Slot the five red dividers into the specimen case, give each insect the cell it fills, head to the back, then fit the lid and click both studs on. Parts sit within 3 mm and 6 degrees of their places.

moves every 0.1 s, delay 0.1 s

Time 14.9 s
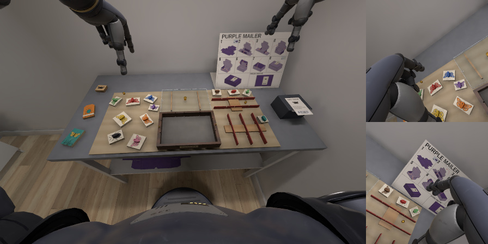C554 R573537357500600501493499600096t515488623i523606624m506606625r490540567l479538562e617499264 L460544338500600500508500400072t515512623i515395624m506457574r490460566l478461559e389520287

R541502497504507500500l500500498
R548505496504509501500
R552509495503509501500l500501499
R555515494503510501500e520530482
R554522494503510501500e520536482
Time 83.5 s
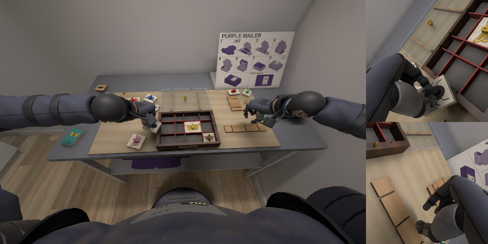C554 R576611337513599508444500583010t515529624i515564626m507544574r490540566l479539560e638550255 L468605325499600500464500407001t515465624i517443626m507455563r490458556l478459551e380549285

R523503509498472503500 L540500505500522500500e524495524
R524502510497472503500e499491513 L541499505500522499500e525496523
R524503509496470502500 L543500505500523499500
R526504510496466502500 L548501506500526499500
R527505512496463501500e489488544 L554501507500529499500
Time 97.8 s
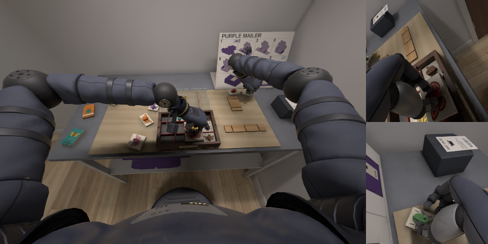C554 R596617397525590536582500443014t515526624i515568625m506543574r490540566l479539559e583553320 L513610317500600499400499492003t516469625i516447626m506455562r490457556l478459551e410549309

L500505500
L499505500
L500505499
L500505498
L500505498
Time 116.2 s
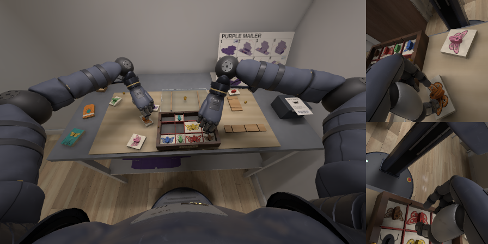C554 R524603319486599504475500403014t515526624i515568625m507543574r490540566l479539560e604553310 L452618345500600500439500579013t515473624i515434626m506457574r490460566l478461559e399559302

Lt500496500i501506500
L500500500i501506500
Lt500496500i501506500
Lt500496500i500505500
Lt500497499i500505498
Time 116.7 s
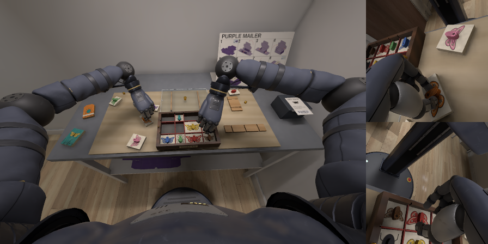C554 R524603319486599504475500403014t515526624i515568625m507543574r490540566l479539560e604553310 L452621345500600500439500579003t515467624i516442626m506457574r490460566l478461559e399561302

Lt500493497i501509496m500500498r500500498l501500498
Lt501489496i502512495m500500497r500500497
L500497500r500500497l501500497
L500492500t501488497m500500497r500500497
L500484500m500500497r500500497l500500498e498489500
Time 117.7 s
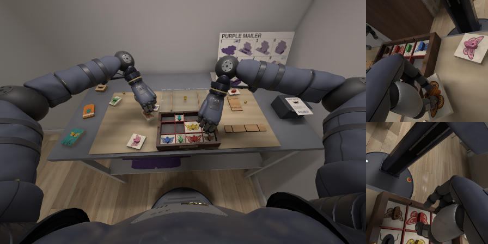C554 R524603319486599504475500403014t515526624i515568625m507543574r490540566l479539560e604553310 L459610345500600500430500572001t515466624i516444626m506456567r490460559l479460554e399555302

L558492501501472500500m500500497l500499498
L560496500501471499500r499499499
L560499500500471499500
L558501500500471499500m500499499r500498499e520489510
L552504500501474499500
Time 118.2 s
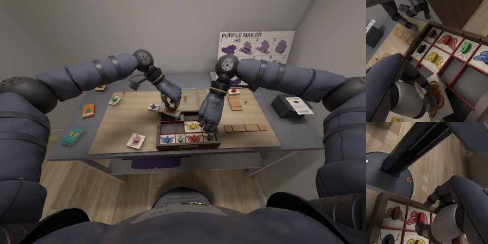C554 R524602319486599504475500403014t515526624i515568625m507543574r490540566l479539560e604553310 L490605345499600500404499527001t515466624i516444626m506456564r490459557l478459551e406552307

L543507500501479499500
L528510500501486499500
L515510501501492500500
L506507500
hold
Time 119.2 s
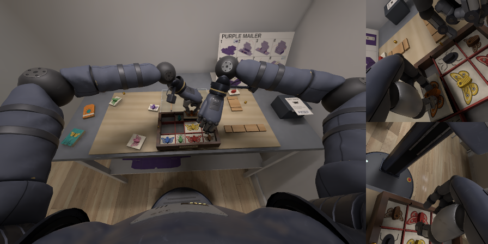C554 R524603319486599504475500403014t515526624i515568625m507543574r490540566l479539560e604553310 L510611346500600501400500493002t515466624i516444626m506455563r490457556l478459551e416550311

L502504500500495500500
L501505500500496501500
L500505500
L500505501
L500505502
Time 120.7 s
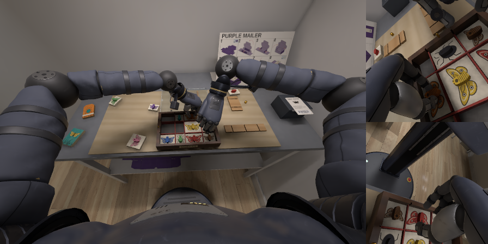C554 R524602319486599504475500403014t515526624i515568625m507543574r490540566l479539560e604553310 L511618346499600501401499488002t516466624i516444626m506455563r490457556l478459551e418551312

L500503500
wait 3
Lt501493498i501506498
L500500500t500499500i500501500
Lt500501500i500499500
Lt500502500i500497500
L500500500t500503500i499496500
Lt500506500i499491500m500500502r500501501l500501501
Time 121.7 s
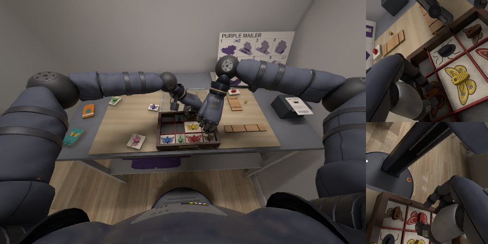C554 R524603319486599504475500403014t515526624i515568625m507543574r490540566l479539560e604553310 L510619346499600501401499488005t515469624i516443625m506455563r490457556l478459551e418552312

Lt500506500i499488500m500499504r500503503l501502503
Lt500502500i499489499m500501506r500502506l501502505
Li499492499m500501503l500500504
Li500499500m500502505r500500503l500500502
Li500503501r500500502l500500502
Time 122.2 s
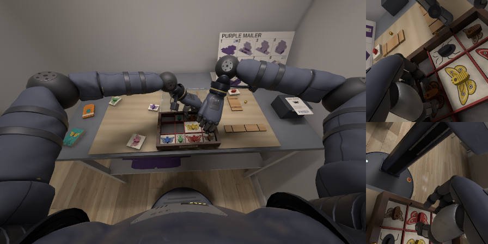C554 R524603319486599504475500403014t515526624i515568625m507543574r490540566l479539560e604553310 L510619346499600501401499488017t515474624i515429625m506456569r490460562l478460556e418552312

L500499500m500501504r500500502
L500498500i500503500m500500502r500500502l500500502
L500496500m500499502r500500502l500500502
L499492500r500500502
L496486500
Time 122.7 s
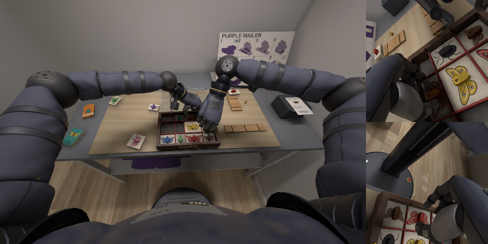C554 R524603319486599504475500403014t515526624i515568625m507543574r490540566l479539560e604553310 L511618346499600501401499488014t515474624i515432625m506457573r490460565l478461559e418552312

R496499499 L489483502500502500500
R487498499 L477484506500504500500
R476499499 L463486511500505500500e476499491
R464501498 L453487513500505500500e472499488
R455504497 L449487514499506500500e473501487
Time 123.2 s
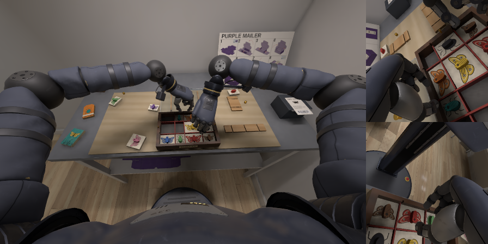C554 R517603318486599504475500403014t515526624i515568625m507543574r490540566l479539559e600553312 L498610350499600501400499494014t515474624i515432625m506456574r490460566l478461559e410550309

R448507497 L448489514499507500500e476504487
R444508497 L448490515499507500500e478501487
R443508497 L448491515500507500500
R443509496e449507512 L448491515500507500500
R442511496e446504509 L448493514499507500500
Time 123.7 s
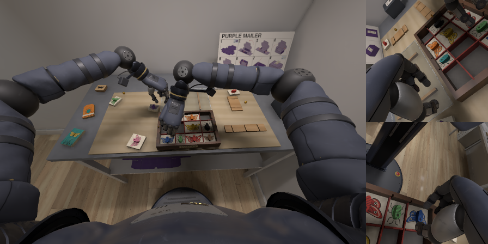C554 R487606316486599504475500403014t515526624i515568625m507543574r490540566l479539560e576555322 L469604357500600501400500507014t515474624i515432625m506456574r490460566l478461559e397551301

R442512497e444504505 L450494514500506500500
R443512497e446508500 L455496512500505501500
R446512497e448508496 L465498510500504501500
R453512497e454509493 L476502507500503501500
R463510498e464506492 L486503504500502501500
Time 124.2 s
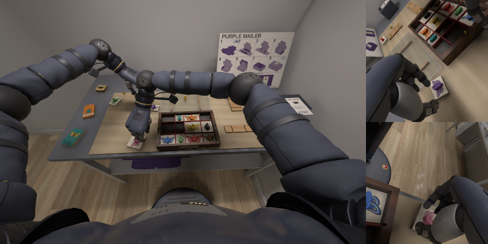C554 R457613314486599503475500403014t515526624i515568625m507543574r490540566l479539560e545559324 L446602363500600501401500516014t515474624i515432625m506456574r490460566l478461559e393551298

R475509499e476504493
R486507499
R494504500
R499501500
hold
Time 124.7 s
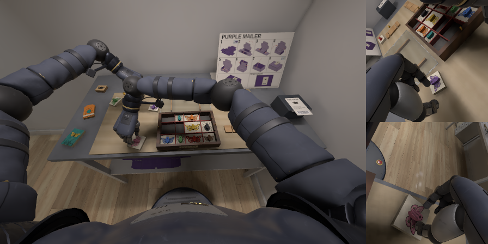C554 R447617314486599504475500403014t515526624i515568625m507543574r490540566l479539560e532562320 L443603364500600501402499518014t515474624i515432625m506456574r490460566l478461559e393552299

hold
hold
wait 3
R500508501t500505500i500496500
R500515501
R500512500t500505500i500495500
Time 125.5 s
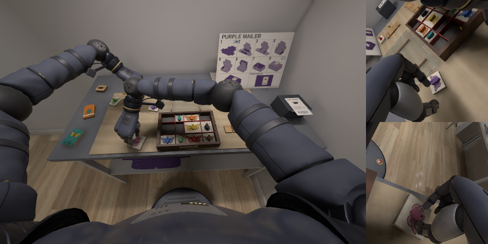C554 R447620314486599504475500403011t515529624i515566625m507543574r490540566l479539560e532563320 L443603364499600501402499518014t515474624i515432625m506456574r490460566l478461559e393552299

Rt500504500i500495500
Rt500504500i500495500
Rt500504500i501495500
Rt500504500i501495500
Rt500502499i500498499
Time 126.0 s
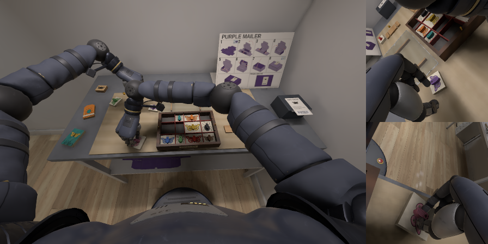C554 R447622314486599504475500403002t515534625i516559626m507543574r490540566l479539560e532565320 L443603364499600501402499518014t515474624i515432625m506456574r490460566l478461559e393552299

Rt500506498i500494498m500500499r500501499l500500499
Rt501510496i502490496m500500497r500500497l500500497
R500497500t501511496i502489496l501500497
R500493500i502489496m500500497r500500497
R500485500t501511497m500500497r500500497l501501497
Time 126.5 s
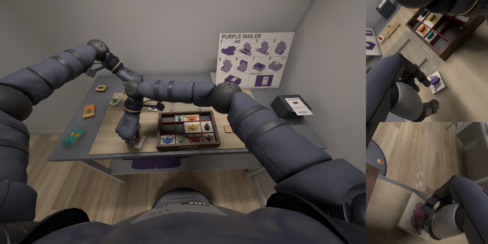C554 R447621314486599504475500403000t515535624i516558625m507543572r490540563l479539557e532564320 L443603364499600501402499518014t515474624i515432625m506456574r490460566l478461559e393552299

R502478500500502500500m500500497e504486504
R509475503500509500500m500500497r500500497l500500498e520485507
R518476507500517500500m500500497r500501497l500500498e535486509 L501499500
R528481512499527500500e549484510
R534488515499535500500m500500497r500501498l500501498e559482507
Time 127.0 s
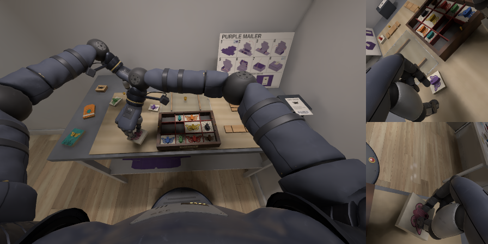C554 R452609316487599507457500410000t515535624i516558625m507544567r490540558l479540553e540558323 L444603364500600501402499518014t515474624i515432625m506456574r490460566l478461559e394552299

R537493516500538500500
R537495516500538500500
R537499515500538500500m500501498r499501499l500501499
R536501516500537500500e544474490
R532502514499533500500e535473489
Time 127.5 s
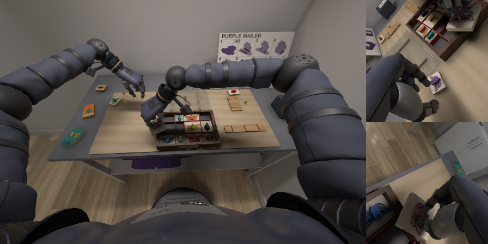C554 R472606326494599514408500460001t515535624i516558625m507544564r490541557l478541551e571547324 L443603364499600501402499518014t515474624i515432625m506456574r490460566l478461559e393552299

R525503511499527500500t502511497r500502499
R515508506500516500500
R506512503500507500500
R502510501
hold
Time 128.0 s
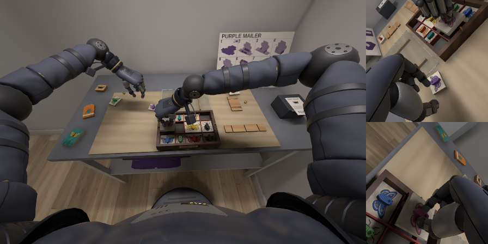C554 R482610330499599515400500493001t516536624i516558625m507545563r490543556l478541551e582539320 L444603364499600501402499518014t515474624i515432625m506456574r490460566l478461559e393552299

hold
hold
R500501500
R500503501501501500500
R500504501501502500500
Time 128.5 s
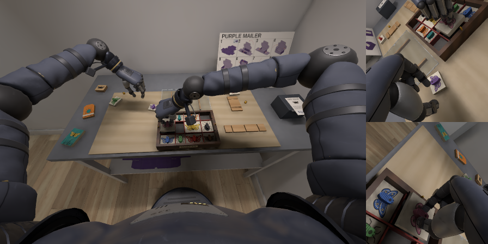C554 R482611330499599515400500493001t516536624i516558625m507545563r490543556l478541551e582540320 L444603364499600501402499518014t515474624i515432625m506456574r490460566l478461559e393552299

R499504500
R499505500
R498505500
R498505500
R499505500
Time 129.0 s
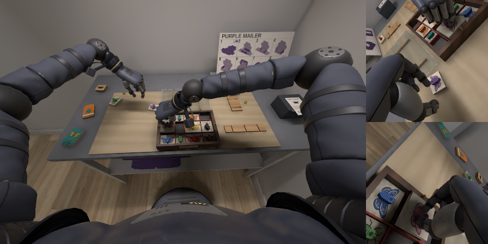C554 R481613330499599515400500495001t516536624i516558625m507545563r490543556l478541551e581541321 L444603364499600501402499518014t515474624i515432625m506456574r490460566l478461559e393552299

R500505500
R501505500
R501505499
R500505500
R500506500
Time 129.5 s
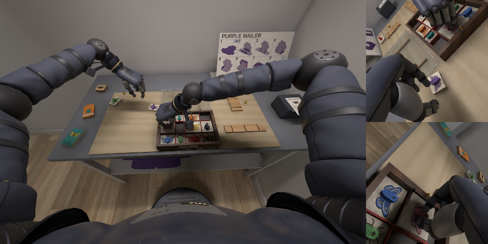C554 R481616330499599515400500495001t516536624i516558625m507545563r490543556l478541551e581543321 L444603364499600501402499518014t515474624i515432625m506456574r490460566l478461559e393552299

R500506500
R500505499
R500505499e497499501
hold
R500501500
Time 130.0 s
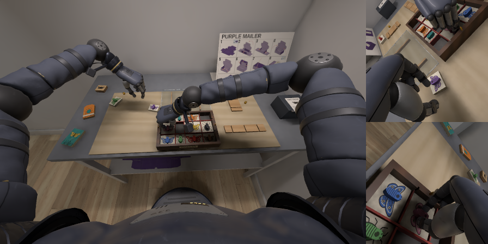C554 R481620330499599515400500495001t516536624i516558625m507545563r490543556l478541551e580545321 L444603364499600501402499518014t515474624i515432625m506456574r490460566l478461559e393552299

hold
hold
Rt502509497i501492497 L506504500
R500499501t500503499i500497499 L512509500
R500498501t500499500i500501500 L519515501
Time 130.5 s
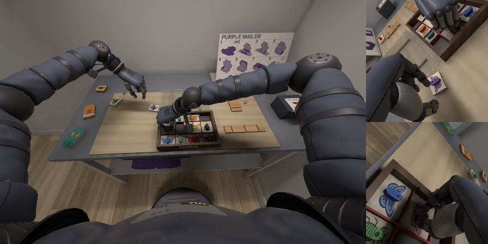C554 R481620330499599515400500495001t516536624i516558625m507545563r490543556l478541551e580545321 L445605364500600501402499518014t515474624i515432625m506456574r490460566l478461559e394552299

R500498500t500498500i500502500 L523519502
R501497500t500497500i500503500 L523521501499500499500
R501493500t500496500i500504500 L521520501
R502487501499501500500t500493500i499506500m500500502r500498504l500500503 L516516501500500500500
R505482503499503500500m500499507r500499504l500499503 L510511500
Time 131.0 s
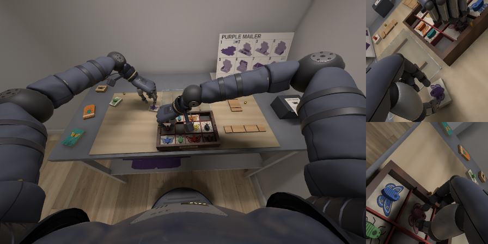C554 R481618330499599515400500495008t515531624i516563625m507545563r490543556l478541551e581544321 L457615365500600499402500518014t515474624i515432625m506456574r490460566l478461559e400558303

R518484512499508500500m500499505r500498507l501498506 L505505499
R532489522499514500500i500501500r500499504l500499503
R542493530498518500500m500499504r500500503l500500503e533493484
R548495534498520500500r500500502l500500502 Le499497500
R549496535498521500500r500500502 L500500500
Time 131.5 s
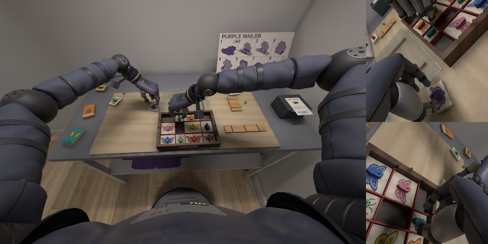C554 R497611341502599512402500518014t515526624i515567625m507543571r490541563l478540557e592539316 L458616365500600500402500518014t515474624i515432625m506456574r490460566l478461559e401559303

R549498535498522500500m499500502r500500502l501500501
R549500535498522501500m499501502r500500502l501500501
R550500535498522501500e521500484
R550500535498522501500l500499501
R549500535498521501500
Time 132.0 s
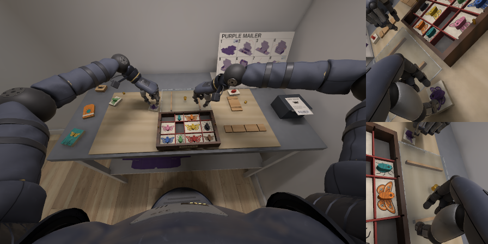C554 R524610361504600507417500556014t515526624i515567625m506543574r490541566l479540559e607540306 L458616365500600500402500518014t515474624i515432625m506456574r490460566l478461559e401558303

R549502535499521501500
R550502535499522501500e509503492
R550503535499522501500e506500494
R549504535499521501500e503501497
R549505535499521502500
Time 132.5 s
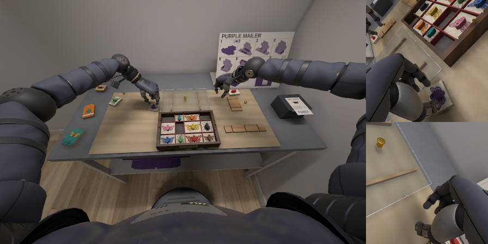C554 R551611380503600502447500585014t515526624i515567625m506543574r490541566l478539560e613541301 L458617365500600500402500518014t515474624i515432625m506456574r490460566l478461559e401558304

R549506534500521502500
R543507530500519501500
R535508524500515501500
R524508517500511500500
R515507511500507500500
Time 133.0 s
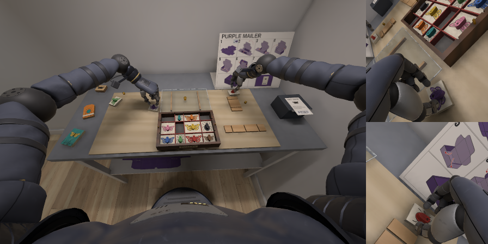C554 R574615396500600500478500598014t515526624i515567625m506543574r490541566l478539560e612545303 L458617365500600500402500518014t515474624i515432625m506456574r490460566l478461559e401558303

R506504505
Re498497502
hold
hold
R500499500 L499508500t500497500i500504500
